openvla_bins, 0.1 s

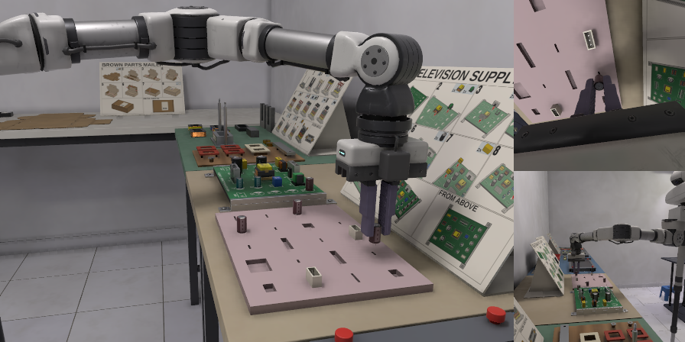R 166 76 602, 0 97 25, 98 -5 21, 14. Base. Camera 279, 0 -97 -25

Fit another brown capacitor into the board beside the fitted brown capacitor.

127 119 130 128 143 132 1 128 128 128
